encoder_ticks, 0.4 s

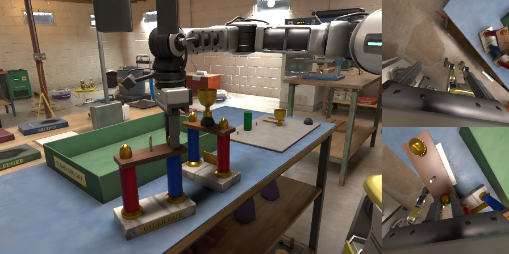R joints 93 20 -93 85 -87 89 -146, 476 -53 1032, 0 0 -100, 51 -86 0, 23. L joints 138 54 -108 95 -61 109 -139, 395 289 1263, 0 0 -100, 0 -100 0, 110. Torso joints 477. Base. Camera 316 516 1245, 19 -93 -30, -98 -19 -3
3107,2276,995,3017,1059,3058,388,23,3618,2665,819,3127,1357,3290,468,110,477,0,0,2048

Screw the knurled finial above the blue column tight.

3109,2281,993,3021,1063,3055,1019,18,3618,2666,819,3128,1357,3289,469,110,477,0,0,2048
